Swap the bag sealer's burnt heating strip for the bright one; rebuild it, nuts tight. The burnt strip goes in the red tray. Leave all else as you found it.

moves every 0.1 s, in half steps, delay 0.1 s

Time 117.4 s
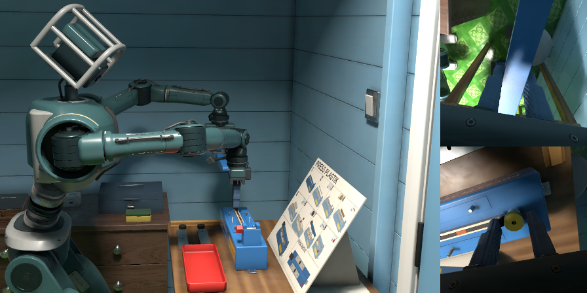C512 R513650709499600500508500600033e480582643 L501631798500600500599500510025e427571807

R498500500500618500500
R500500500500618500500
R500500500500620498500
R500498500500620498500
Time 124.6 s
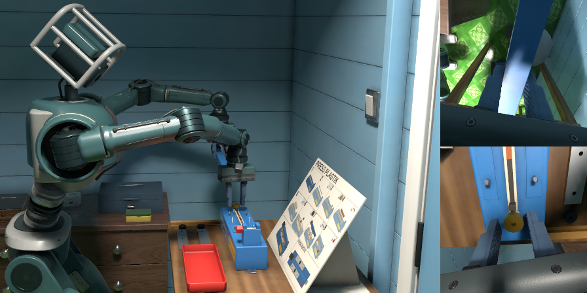C512 R513650709499600500402499480033e478573646 L501631798500600500599500510025e427571807

R500500498500438500500
R500500498500476500500
hold
hold
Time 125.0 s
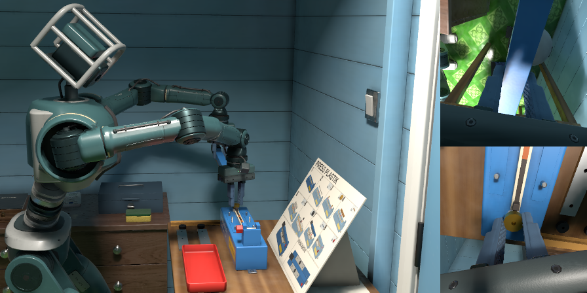C512 R513650709499600500413499451022e479574645 L501631798500600499599500510025e427571807

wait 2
R500500498500450500500
R500500498500400500500
R500500498500382500500
R500500500500380500500
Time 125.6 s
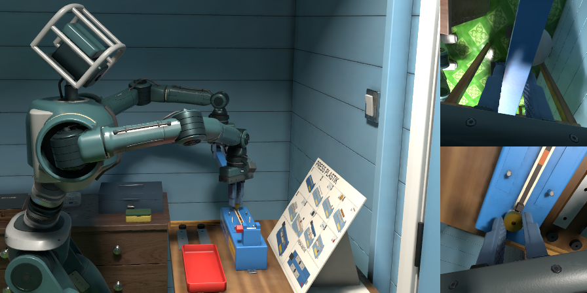C512 R513650709499600500436500423022e479575645 L501631798500600499599500510025e427571807

R500500500500380500500
R500500500500382500500
R500500498500380500500e502504500
R500500500500382500500
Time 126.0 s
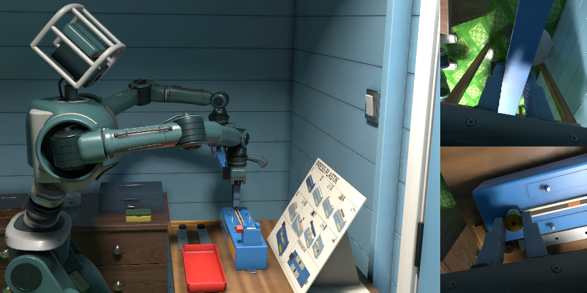C512 R513650709499600500521500402022e480578644 L501631798500600499599500510025e427571807

R500500500500380500500
R500500500500380500500
R500500500500382500500
R500500500500380500500
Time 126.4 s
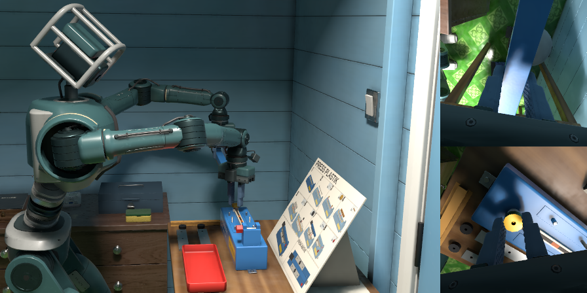C512 R513650709499600500589501455022e480579643 L501631798500600500599500510025e427571807

R500500500500382500500
R500500500500382500500
R500500500500380500500
R500500500500380500500
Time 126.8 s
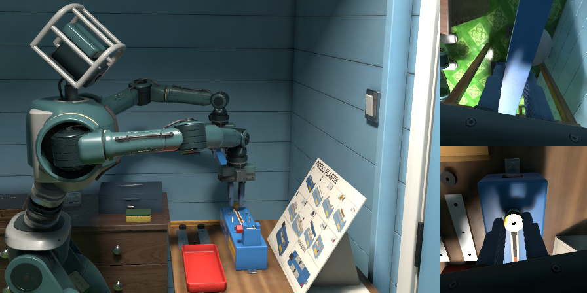C512 R513650709499600500591501541022e480581643 L501631798500600499599500510025e427571807

R500500500500382500500
R500500500500382500500
R500500500500382500500
R500500500500380500500
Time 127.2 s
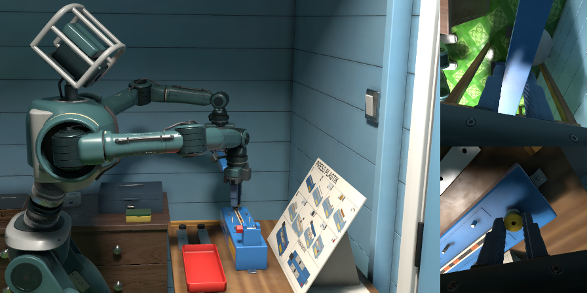C512 R513650709499600500536500593022e480583642 L501631798500600499599500510025e427571807

R500500500500380500500
R500500500500390500500e500500502
R500498500500432500500
R500494500500474500500
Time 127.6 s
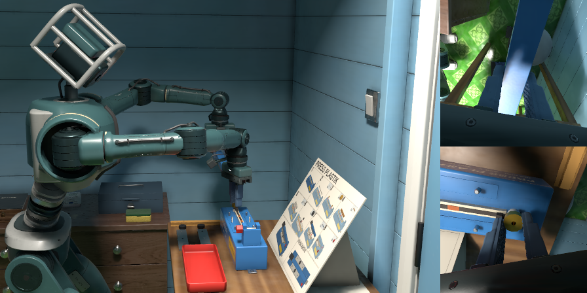C512 R513650709499600500442499582022e480584642 L501631798500600499599500510025e427571807

hold
hold
hold
R500488500
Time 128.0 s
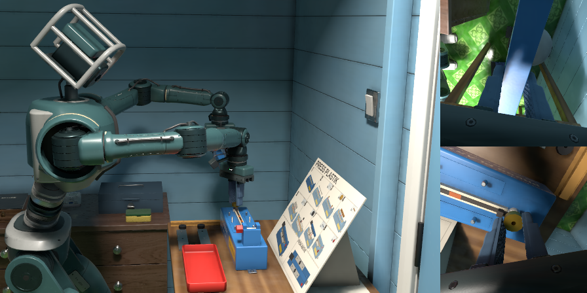C512 R513649709499600500433499574022e480583642 L501631798500600499599500510025e427571807

R498476496500504500500
R488472481500518500500
R479476464500538500500
R474478436500568500500
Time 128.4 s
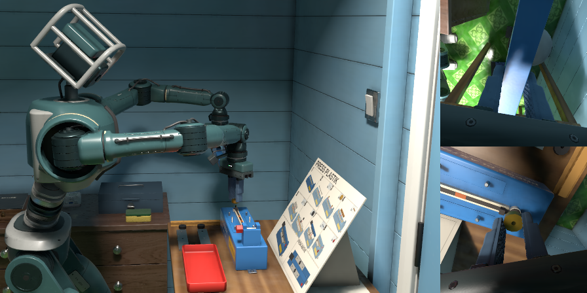C512 R512645708499600500438500578022e481581640 L501631798500600499599500510025e427571807

R470482410502592500500
R469486396502604502500e494470388
R470490392500606502500e484470389
R474494392500606502500e479480397
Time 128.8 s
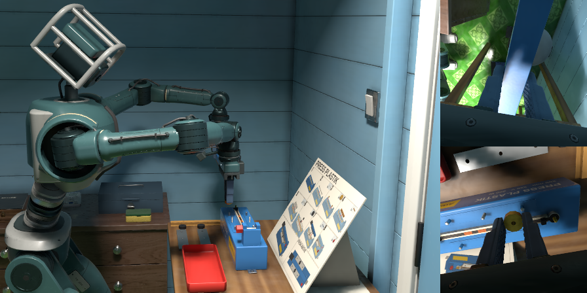C512 R507641690500600501495499600022e481575619 L501631798500600499599500510025e427571807

R476498392500606502500e471486396
R480502389500606502500e463490399
R484504389500608502500e457494403
R486510389500606500500e452498410
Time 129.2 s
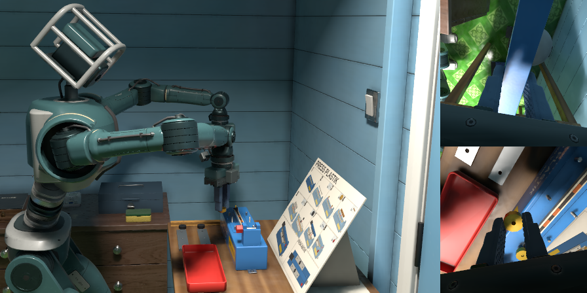C512 R502640666500600501568499573022e475571596 L501631798500600499599500510025e427571807

R490514390500606500500
R494520392500606502500
R500528392500608502500
R509540397500606502500
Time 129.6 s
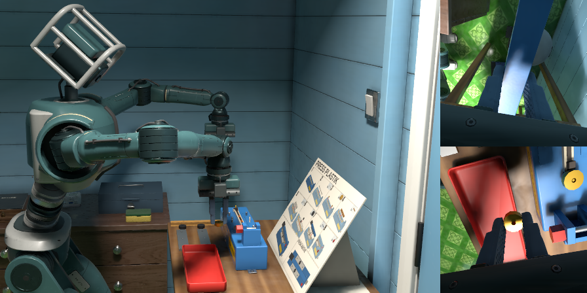C512 R500643646501600501599499512022e463572577 L501631798500600499599500510025e427571807

R519548404498606502500e464518461
R531558421498606502500e480518478
R541564440500604500500e497522494
R543564460500600500500e513522509
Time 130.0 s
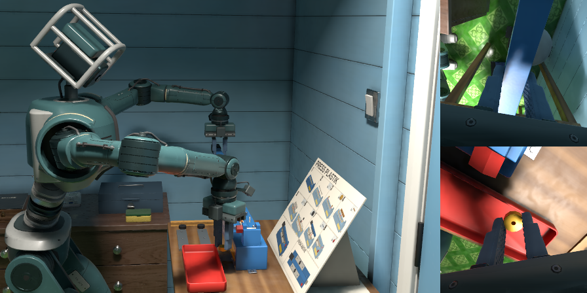C512 R504654622499600500570501429022e455577568 L501631798500600500599500510025e427571807

R542556478500590500500
R534546493500558498500
R522536500500526498500
R512526501
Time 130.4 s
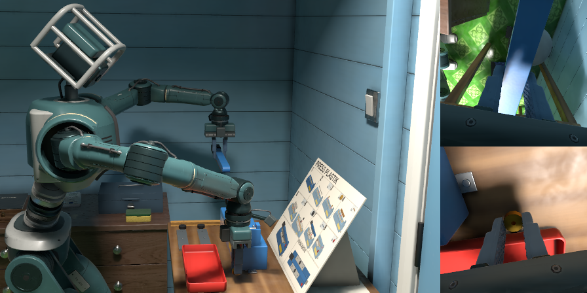C512 R512666616499600500515500401022e459582571 L501631798500600500599500510025e427571807

R504518502
R500510502
hold
hold
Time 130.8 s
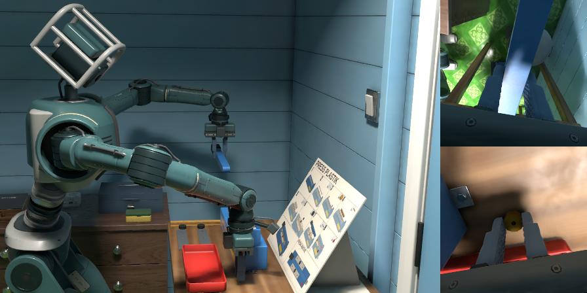C512 R514670616499600500512500401022e461584573 L501631798500600499599500510025e427571807

R500500500500500500500
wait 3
R500500500500500500512
hold
hold
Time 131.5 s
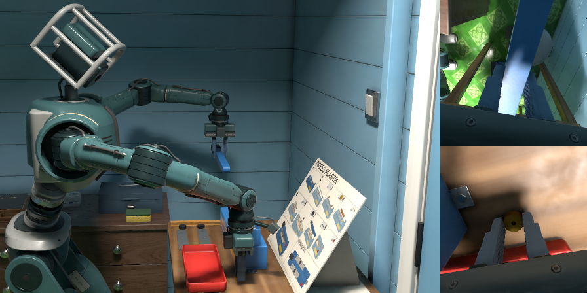C512 R514670617499600500512500401028e461584573 L501631798500600499599500510025e427571807

hold
hold
R500490500
R498476500
R498452500
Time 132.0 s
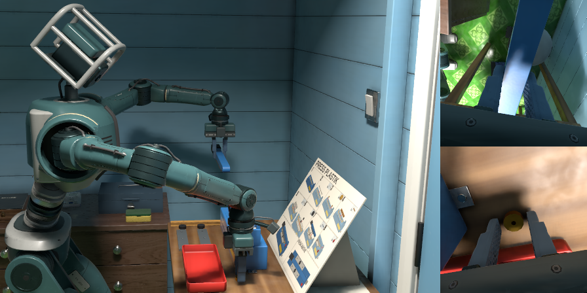C512 R514670617499600500512500401034e461583573 L501631798500600499599500510025e427571807

R498428500
R500408504500518500500
R501400510500544500503
R504402528500572502500e503460510
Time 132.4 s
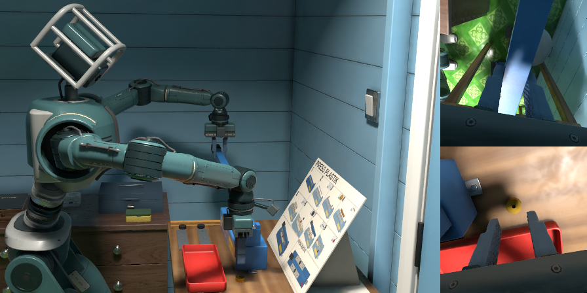C512 R514655617500600500506500400034e458579570 L501631798500600499599500510025e427571807

R508412549500592502500e519456528
R513434573500604500500e532458545
R514462589500606500500e541468559
R517494595500606502500e548480570
